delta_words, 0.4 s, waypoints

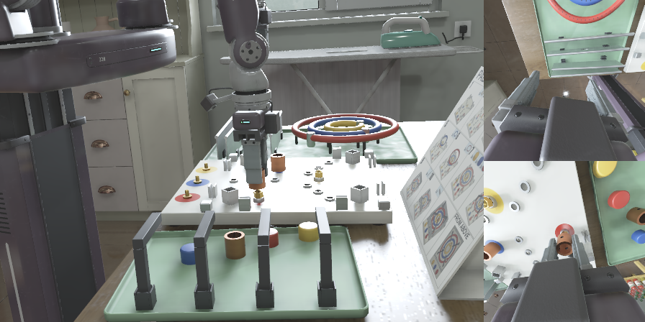R 8 299 939, 1 100 0, -29 0 -96, 31. L 30 131 1505, 0 100 0, -41 0 -91, 94. Base. Camera 383, -2 28 96, 100 7 0

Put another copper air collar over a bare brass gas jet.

R right 1 down 9 near 1 cw 1 close 10 L right 0 B500500500
